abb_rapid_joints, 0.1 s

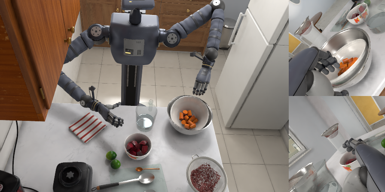R joints 53 55 -80 106 -143 -18 -80, 510 -50 129, -10 99 -14, 96 13 24, 96, tips 15 -33 110, 21 127 110, 4 127 112, -13 127 108, -29 120 89. L joints 34 130 -52 137 134 -15 -33, 358 375 174, 17 -6 -98, -90 39 -18, 50, tips 15 -15 124, 21 -80 125, 4 -79 125, -12 -79 122, -28 -82 109. Torso joints 732. Camera 1410 -29 1235, -68 7 -73, 2 100 8
T_ROB_R: MoveAbsJ [52.7,54.8,-79.9,105.8,-142.9,-17.6,-80.0], vmax, fine, tool0;
T_ROB_R: g_MoveTo 96.0;
T_ROB_R: Set_thumb [15.2,-33.4,109.9];
T_ROB_R: Set_index [20.7,126.5,109.7];
T_ROB_R: Set_middle [3.7,126.9,111.6];
T_ROB_R: Set_ring [-12.8,127.0,107.9];
T_ROB_R: Set_little [-29.2,120.1,89.2];
T_ROB_L: MoveAbsJ [34.2,130.0,-52.1,136.6,133.5,-15.0,-32.7], vmax, fine, tool0;
T_ROB_L: g_MoveTo 49.9;
T_ROB_L: Set_thumb [15.1,-14.5,124.1];
T_ROB_L: Set_index [20.7,-79.6,125.2];
T_ROB_L: Set_middle [3.6,-79.2,125.2];
T_ROB_L: Set_ring [-12.4,-79.5,121.9];
T_ROB_L: Set_little [-27.7,-82.0,109.2];
Set_torso [732.0];

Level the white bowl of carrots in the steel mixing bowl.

T_ROB_R: MoveAbsJ [52.8,54.7,-80.0,105.7,-142.9,-17.4,-80.0], vmax, fine, tool0;
T_ROB_R: Set_index [20.8,126.6,109.6];
T_ROB_R: Set_middle [3.7,127.0,111.5];
T_ROB_R: Set_ring [-12.7,126.3,108.1];
T_ROB_R: Set_little [-29.8,121.9,86.9];
T_ROB_L: MoveAbsJ [33.0,129.5,-54.3,137.0,132.5,-12.5,-32.4], vmax, fine, tool0;
T_ROB_L: Set_thumb [15.2,-14.5,124.1];
T_ROB_L: Set_index [20.7,-79.7,125.1];
T_ROB_L: Set_middle [3.6,-79.3,125.1];
T_ROB_L: Set_ring [-12.3,-79.0,121.8];
T_ROB_L: Set_little [-27.8,-81.8,109.2];
